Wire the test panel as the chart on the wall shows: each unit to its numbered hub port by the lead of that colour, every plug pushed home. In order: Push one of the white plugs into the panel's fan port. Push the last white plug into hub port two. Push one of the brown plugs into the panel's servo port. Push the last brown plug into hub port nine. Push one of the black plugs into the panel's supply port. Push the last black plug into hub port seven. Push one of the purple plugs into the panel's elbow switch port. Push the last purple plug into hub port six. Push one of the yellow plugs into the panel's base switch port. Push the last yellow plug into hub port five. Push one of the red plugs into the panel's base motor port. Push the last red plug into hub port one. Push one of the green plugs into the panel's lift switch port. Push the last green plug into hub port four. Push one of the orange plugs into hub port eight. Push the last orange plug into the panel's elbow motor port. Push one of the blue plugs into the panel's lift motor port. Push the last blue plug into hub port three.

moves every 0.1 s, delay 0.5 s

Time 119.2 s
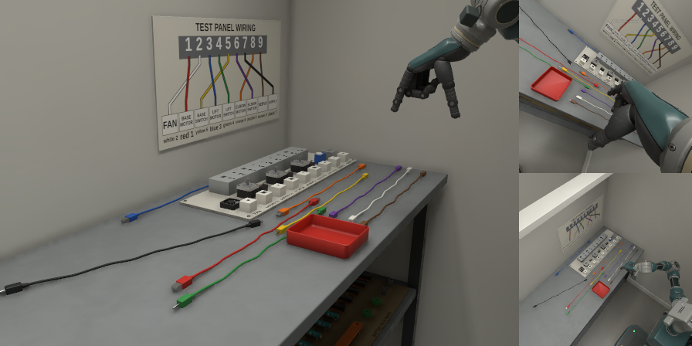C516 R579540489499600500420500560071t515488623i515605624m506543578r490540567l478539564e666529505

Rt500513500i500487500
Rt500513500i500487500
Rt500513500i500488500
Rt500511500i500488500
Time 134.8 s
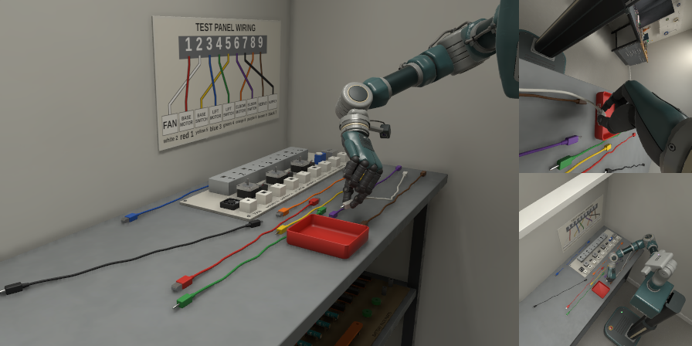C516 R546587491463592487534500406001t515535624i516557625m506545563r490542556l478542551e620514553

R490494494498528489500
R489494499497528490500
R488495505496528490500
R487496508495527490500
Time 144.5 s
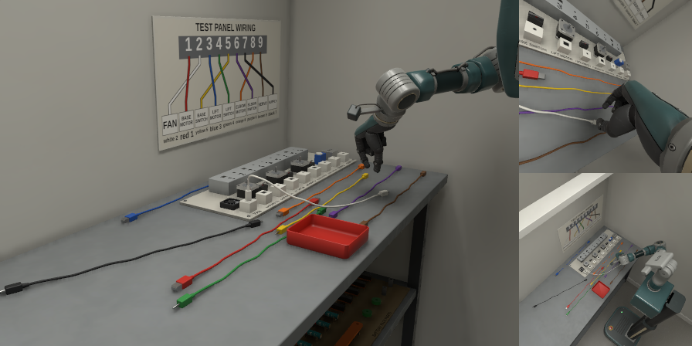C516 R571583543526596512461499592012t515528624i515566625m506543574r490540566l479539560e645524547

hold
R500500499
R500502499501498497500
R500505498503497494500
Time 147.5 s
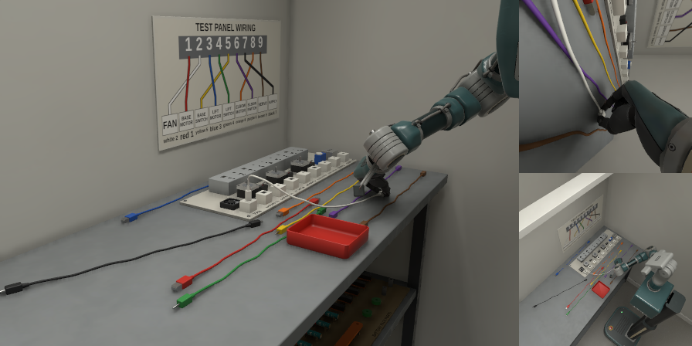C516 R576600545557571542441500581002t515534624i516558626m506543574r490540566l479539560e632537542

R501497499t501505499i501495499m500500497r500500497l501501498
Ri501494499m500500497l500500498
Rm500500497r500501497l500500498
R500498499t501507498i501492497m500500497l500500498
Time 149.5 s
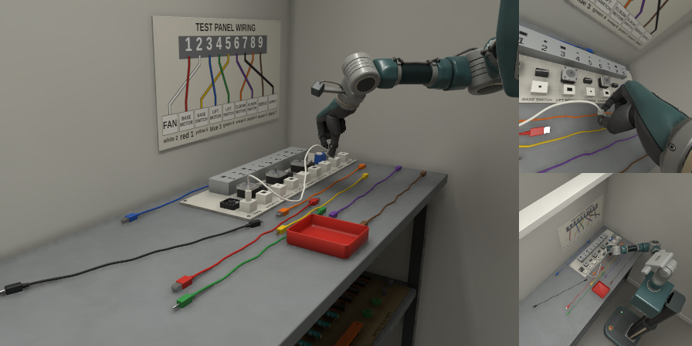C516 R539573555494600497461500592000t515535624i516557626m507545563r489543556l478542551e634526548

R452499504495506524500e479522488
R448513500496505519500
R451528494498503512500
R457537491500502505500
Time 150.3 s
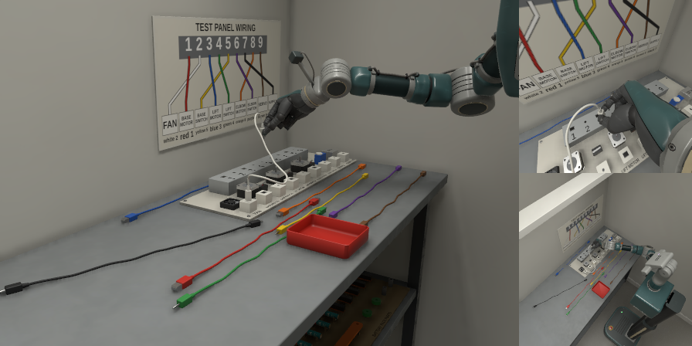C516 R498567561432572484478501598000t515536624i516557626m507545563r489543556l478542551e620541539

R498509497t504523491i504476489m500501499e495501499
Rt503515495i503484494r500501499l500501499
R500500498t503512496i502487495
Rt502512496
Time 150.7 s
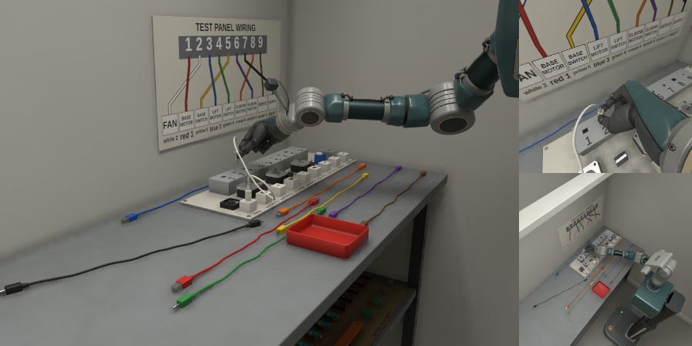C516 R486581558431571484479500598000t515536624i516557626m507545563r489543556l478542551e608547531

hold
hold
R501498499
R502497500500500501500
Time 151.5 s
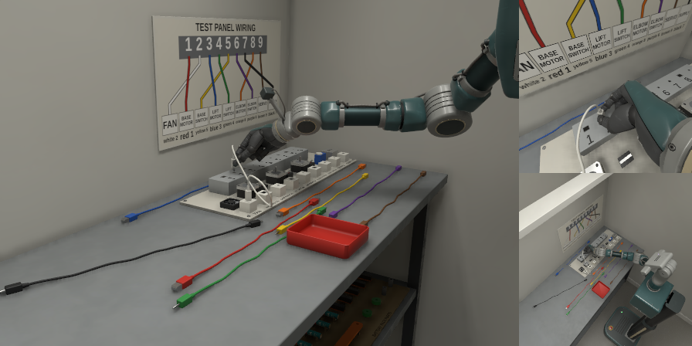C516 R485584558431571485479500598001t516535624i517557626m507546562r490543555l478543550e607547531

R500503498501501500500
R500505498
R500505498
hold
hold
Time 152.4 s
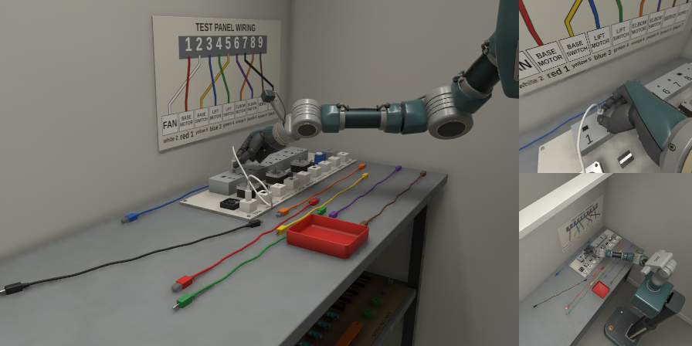C516 R485585558430570486479499598001t516535624i517557626m507546562r490543555l478543550e607549530

R500501498
R500503498t502520492i504480491
hold
R501504499t501518493i503480492
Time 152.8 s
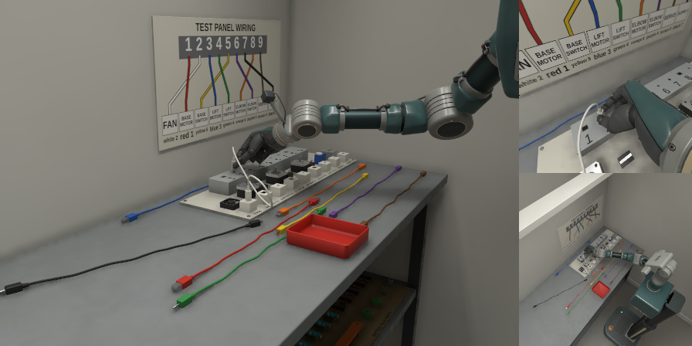C516 R485585558430570486480499598001t517535624i517557626m507546562r490543555l478542550e607549530

hold
Rt500517494i503482493
hold
hold
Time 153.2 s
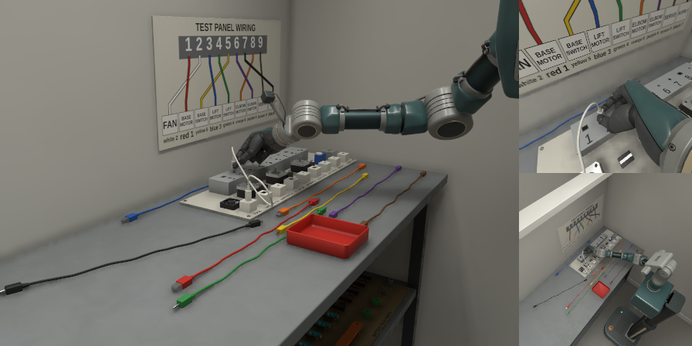C516 R485586558430570486480499598000t517536624i516557625m507546562r490543555l478542550e607549530

R500504498501500500500t500519493i504480492
R500507497502500500500i504479491
R501509497503500500500
R501509498503500500500
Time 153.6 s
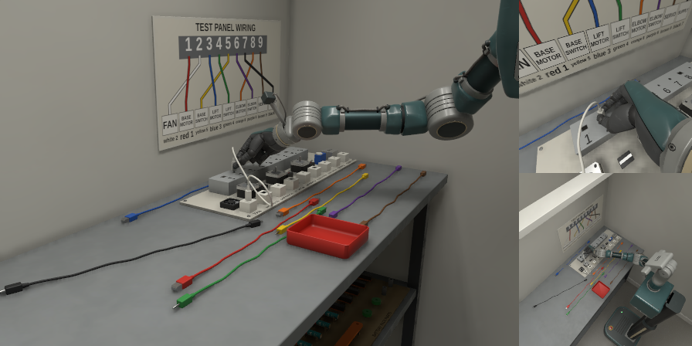C516 R485586558430570486480499598000t517536624i516557626m507546562r490543555l478542550e607549529

R501511498
R500510497501500499500
R500508497
R500509497
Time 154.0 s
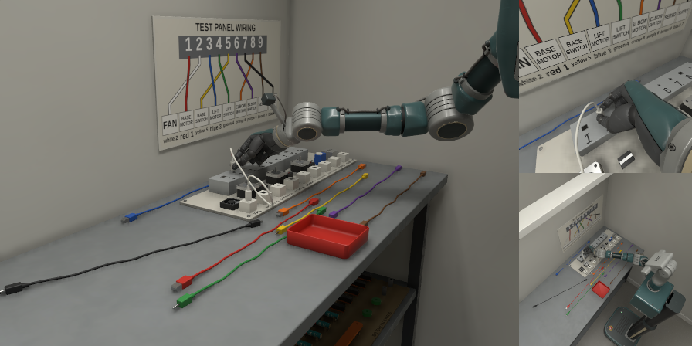C516 R485586557429570487479497598000t518536624i519557626m507546562r490543555l478542550e607550528

R500510498
hold
hold
R500505498t499512496i502487495
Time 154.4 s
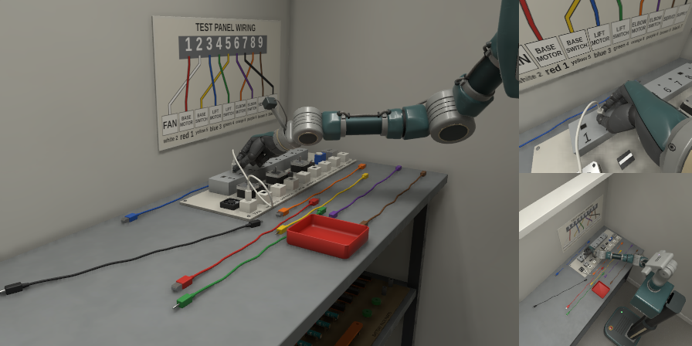C516 R485588558429570489479494598000t518536624i516557626m507546562r490543555l478542550e607551528

R500501498t500502499i500498499
R500499498t500499500i500501500
R500498498t500499500i500501500
Rt500498500i500502500
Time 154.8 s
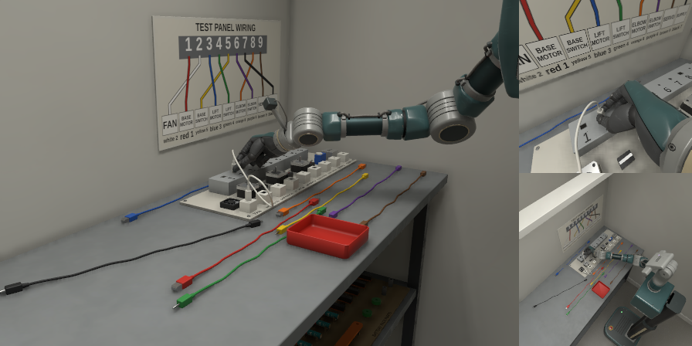C516 R485588558429569489479494598000t518536624i516557626m507546562r490543555l478542550e607551527

Rt500498500
R500498498t499494500i499506500m500499503r500498502l500499502
Rt499496500m500500504r500499504l501498505
Rt498497500m500499504r500498507l500499504
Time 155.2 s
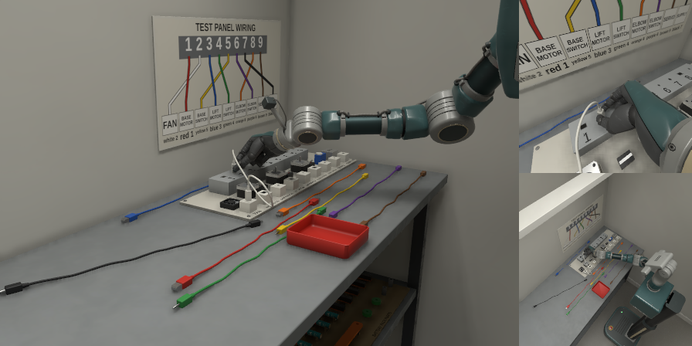C516 R485588558430570489479495598003t518534624i516559626m507546562r490543555l478542550e607550528

Rm500499507r500498506l501499506
R505495499t499498500i500502499m500499504r500500502
R512488501499500500500t499498500r500500502l501499504
R520480503m500500502r500500502l500500502
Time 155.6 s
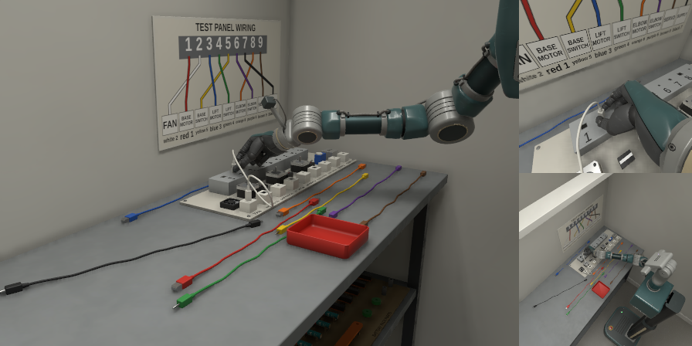C516 R485587557430570489479495598010t517529624i516563626m507545565r490542557l478541552e607550528

R527473505499500500500i499500500r500499503
R535468507499500499500r500500502l500500501e534481522
R542466508499498497500m499500502r500500502
R549471510499496493500m499500502r500500501
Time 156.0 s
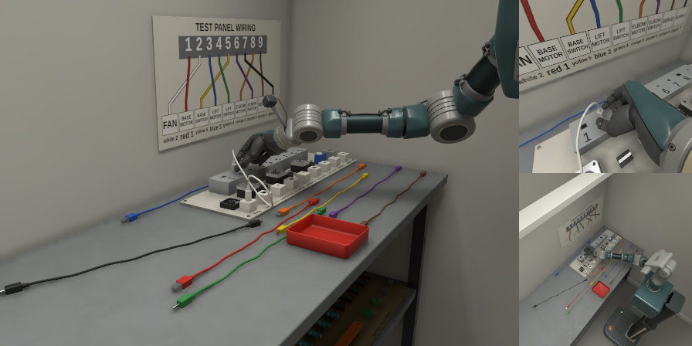C516 R488585558430570489479495598012t516528624i516566625m507544570r490541562l479539558e610550529

R555480512501493490500
R557490513502490487500m500500502
R557499513503489484500
R557504513505488483500
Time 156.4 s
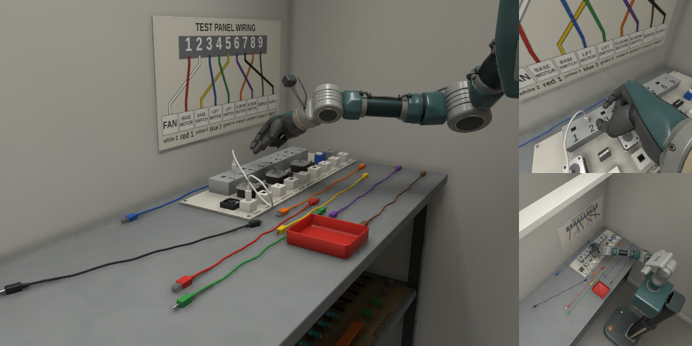C516 R502572561431571487479497598013t515527624i515566625m507544572r490541565l478539560e624542538

R557506513506487483500
R557507513508487483500
R557508513509488483500
R557508512509488484500
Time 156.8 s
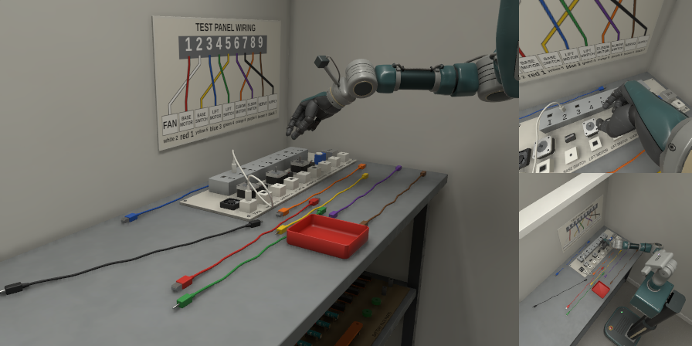C516 R527567567448583482466499594013t515527624i515566625m506543574r490540566l478539560e644525546

R557508511510488484500
R556508511511487485500
R556508511511487486500
R557508511512488486500
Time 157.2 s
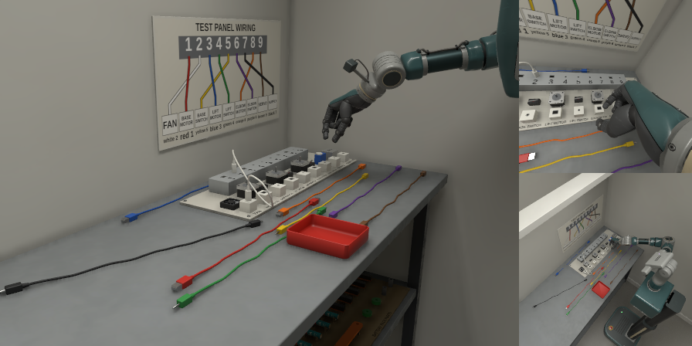C516 R553571573474595485449499586013t515527624i515566625m506543574r490540566l478539560e659506548

R557508510513488487500
R556509509513488488500
R555510509513488488500
R549511508512489489500
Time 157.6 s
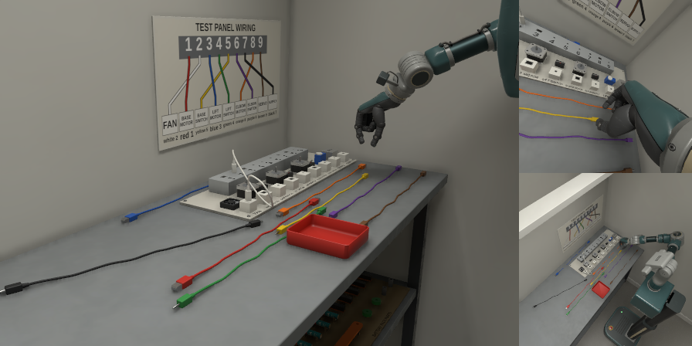C516 R579575579497600499434499575013t515527624i515566625m506543574r490540566l478539560e668488545

R539512506511491491500
R526514503509493494500
R512514501507495496500
R502511499504497498500
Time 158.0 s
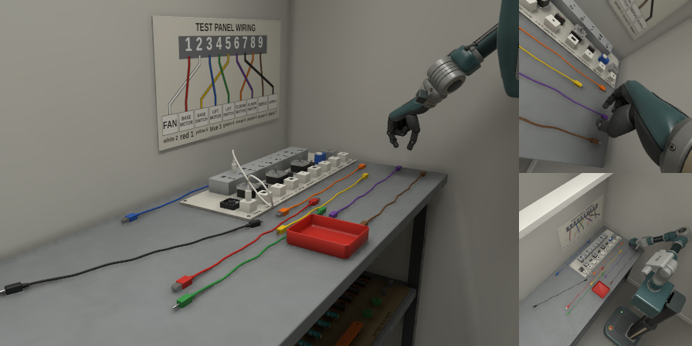C516 R604580585515597520421499561013t515527624i515566625m506543574r490540566l478539560e671474542

hold
hold
hold
R500503499504500497500
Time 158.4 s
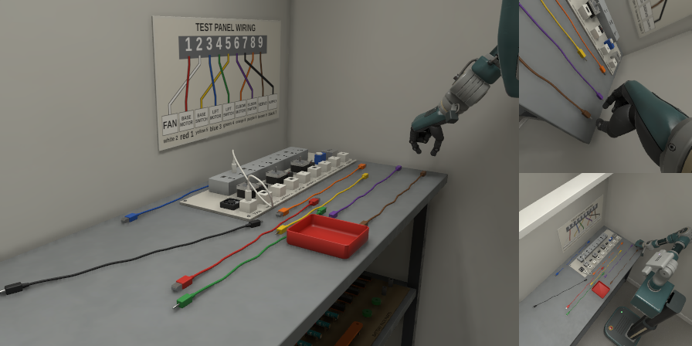C516 R616585588521591535415500552013t515527624i515566625m506543574r490540566l478539560e673474540

R499508499508500495500
R498513499511500493500
R497516499515500491500
R498519499516500490500
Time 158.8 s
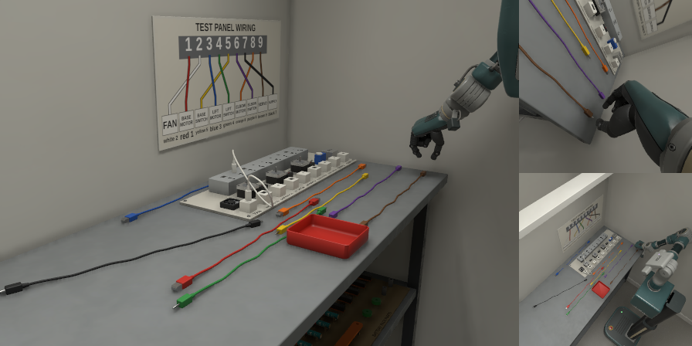C516 R616587588521591536414499551013t515527624i515566625m506543574r490540566l478539560e673476541

R498520499514500491500
R499518499509500494500
R499514498
R500507499
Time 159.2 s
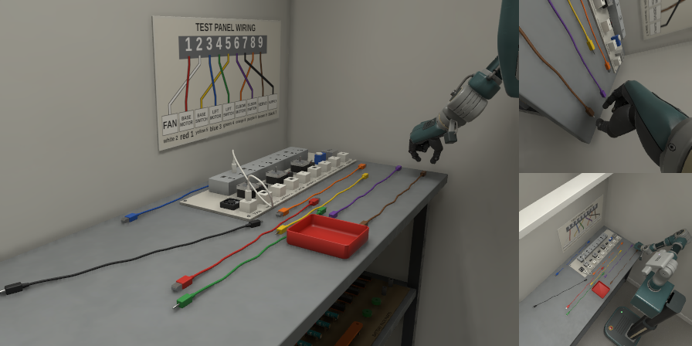C516 R616592589530581550414500551013t515527624i515566625m506543574r490540566l478539560e671484543

hold
hold
hold
R500500499
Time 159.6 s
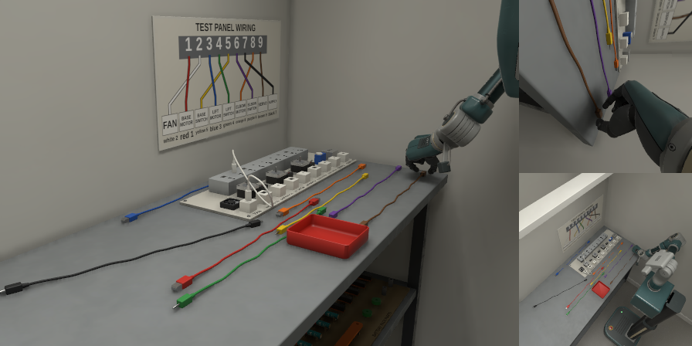C516 R615599589537570561414501551013t515527624i515566625m506543574r490540566l478539560e667496545

R500501499
hold
Rt500503500i500498500
Rt500507499i501494499m500500498r500500498l501500498
Rt501510498i502490498m500500497r500500497
Rt501509498i502490498m500500497l501500497
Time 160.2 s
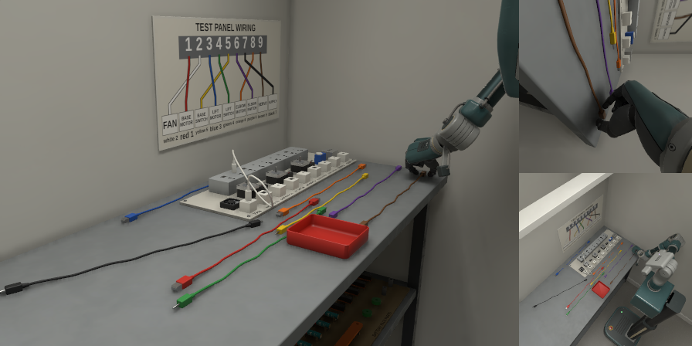C516 R615600589537571561414501551013t515527624i515566625m506543574r490540566l478539560e667497545

R501500500t501508498i502490498m500500497r500500497l501500497
R501499502t500507498i501492498m500500497r500500497
Ri501492497m500500497l501500498
R501499501t501508498i501492498m500500497r500500497l500500498
Rt500505499i500496499m500500497l500500498
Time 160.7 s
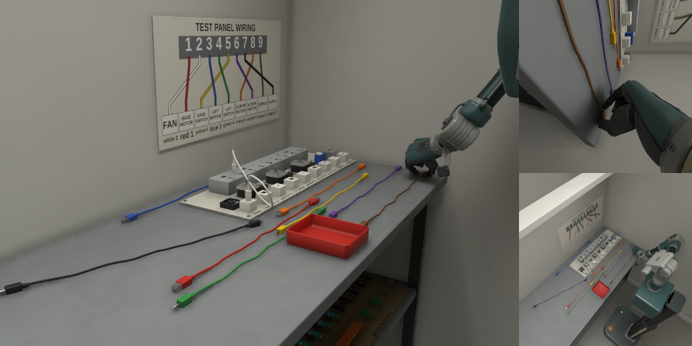C516 R615600589537571561414500551003t515534623i516561624m506543572r490540564l479539558e667497545

Rt501502500i500499500m500500497r500501497l500500498
Rm500501498l500501499
Ri500498500
Rt500503499r500501500l500501500
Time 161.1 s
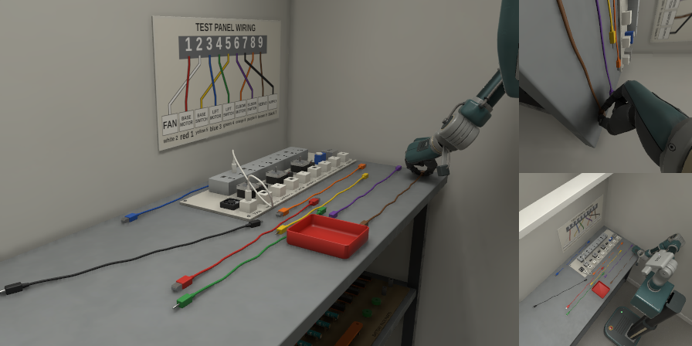C516 R616600590537571560414501551000t515536623i516558624m506543568r490540561l479539555e667497545

hold
R500495499t500504499i501496499m500500501
R500491499
R500492499
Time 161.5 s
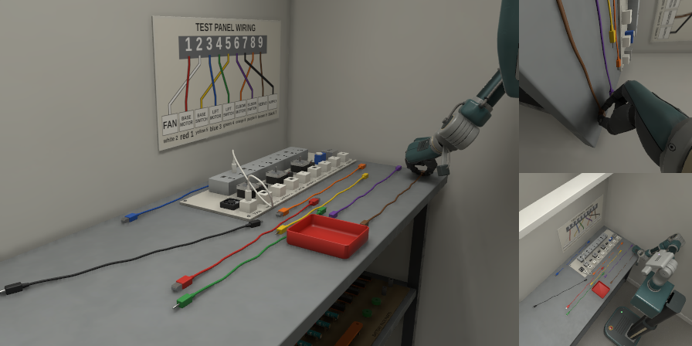C516 R616600590537571560414501551002t516535623i516559625m506544565r490541558l479540553e667497545

hold
hold
hold
R500491498500501500500t501507498i501492497
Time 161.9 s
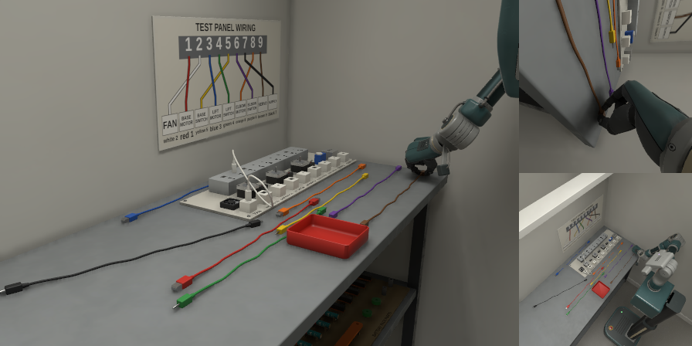C516 R616599590537571560414501551001t516536623i516559625m507544565r490541558l478540553e667495545

R499480498499502501500t501510497i502489496m500500499r499501499l500501499
R496468497495506504500m500501498
R494458495490511508500i501490497r500501498l500501498
R492448493487515511500t501510497m500501498
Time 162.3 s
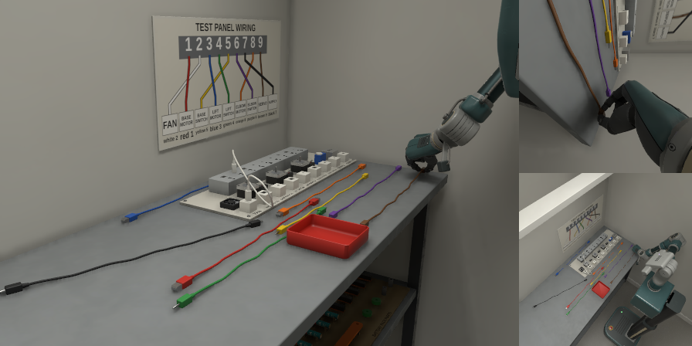C516 R616597590537571560414501551001t516536623i516559625m507544566r490541558l478540553e668495545

R491442492485518513500t501511496i501489496e517461483
R490440491484519515500t501514495i502486494
R491439491485519517500t502517494i503483493
R491440491487519518500t502519493i503481492
